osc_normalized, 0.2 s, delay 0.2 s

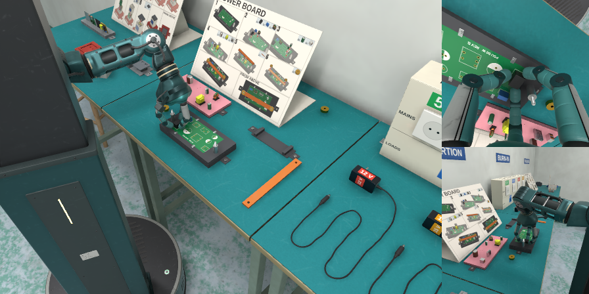R 39 -336 40, -4 1 -100, 92 40 -3, 25, tips 0 -16 152, 19 11 153, -21 12 152. Base. Camera -781 -198 754, 67 -22 -71, -33 -94 -2

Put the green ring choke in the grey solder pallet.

[0.000, 0.000, 0.000, 0.000, 0.000, 0.000, 0.40, 0.000, -0.008, 0.000, 0.000, 0.000, 0.000, 0.000, 0.000, 0.000, 0.000, 0.000, 0.000]
